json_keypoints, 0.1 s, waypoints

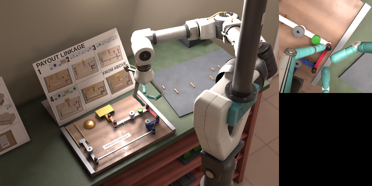R 472 -157 80, 0 1 -100, -29 -96 -1, 13, tips 0 -7 203, 14 8 146, -13 8 146. Base. Camera -389 808 1395, 49 -53 -70, -76 -65 -4
{"arm": {"points": [471.8, -158.1, 199.8, 477.0, -141.8, 79.9, 467.5, -173.0, 79.7], "thumb": [0.0, -6.7, 202.8], "index": [13.7, 8.1, 146.4], "middle": [-13.4, 8.0, 145.7]}, "base": [0.0, 0.0, 0.000]}

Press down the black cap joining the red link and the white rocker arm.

{"arm": {"points": [468.4, -167.2, 194.0, 472.8, -152.6, 74.0, 464.3, -180.8, 73.9], "thumb": [0.0, -1.2, 200.5], "index": [13.7, 8.2, 146.3], "middle": [-13.7, 8.3, 146.3]}, "base": [0.3, 0.0, 0.000]}
